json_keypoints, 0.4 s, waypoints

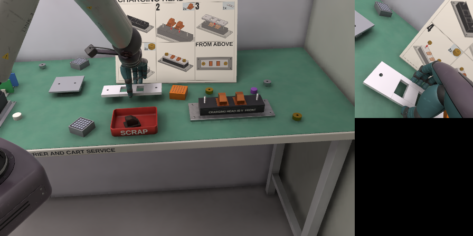R 587 47 44, 0 3 -100, 85 53 2, 51, tips 16 11 124, 21 77 125, 4 78 125, -13 77 121, -28 90 109. Base. Camera -109 -539 572, 69 42 -59, 49 -87 -4
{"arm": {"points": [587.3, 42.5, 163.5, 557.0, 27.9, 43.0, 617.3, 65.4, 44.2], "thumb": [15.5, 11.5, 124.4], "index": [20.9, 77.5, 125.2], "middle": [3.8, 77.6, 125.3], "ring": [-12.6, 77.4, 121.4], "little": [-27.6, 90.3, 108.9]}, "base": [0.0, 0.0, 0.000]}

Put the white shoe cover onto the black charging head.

{"arm": {"points": [607.6, -43.2, 223.1, 583.5, -54.0, 102.7, 631.2, -24.4, 103.6], "thumb": [16.0, 30.6, 122.1], "index": [20.8, 68.5, 124.1], "middle": [4.1, 71.9, 124.1], "ring": [-12.6, 74.5, 121.0], "little": [-27.5, 90.4, 108.9]}, "base": [0.0, -0.1, 0.000]}
